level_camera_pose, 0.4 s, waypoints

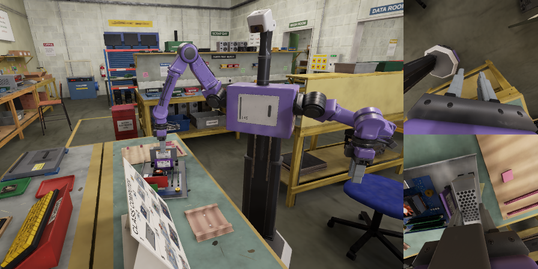R -225 496 1150, 0 100 0, -10 0 99, 39. L 547 424 704, 0 100 0, -31 0 -95, 33. Base. Camera 599, -1 34 94, 100 2 0
R444624537500600500490500599039 L637606426500600500469500405033 B500500500

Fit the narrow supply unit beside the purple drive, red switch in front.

R444625537500600500489500599000
